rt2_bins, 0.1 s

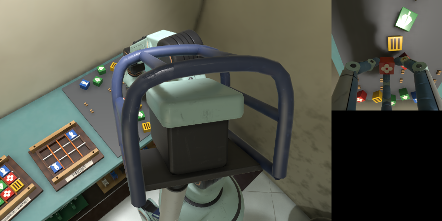R 453 -70 65, 1 0 -100, 46 89 0, 36, tips 0 -26 146, 23 13 146, -22 12 146. Base. Camera -106 386 1132, 32 -41 -85, -64 -76 12

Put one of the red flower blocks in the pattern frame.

0 125 139 136 128 128 128 218 128 128 128 128 128 128 128 128 128 128 128 128
